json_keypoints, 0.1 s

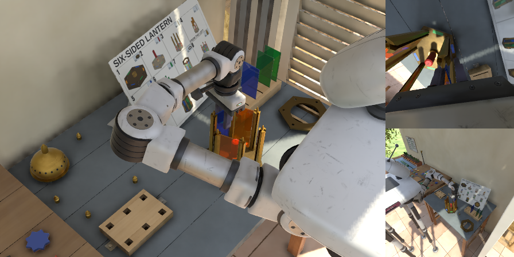R 590 -236 135, 0 0 -100, 96 -28 0, 21. Base. Camera 74 600 1123, 41 -56 -72, -80 -60 1
{"arm": {"points": [590.2, -236.0, 255.1, 569.9, -230.4, 135.1, 609.7, -241.9, 135.0]}, "base": [0.0, 0.0, 0.000]}

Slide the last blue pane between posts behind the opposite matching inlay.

{"arm": {"points": [590.3, -236.0, 261.7, 570.0, -230.4, 141.7, 609.8, -241.9, 141.6]}}
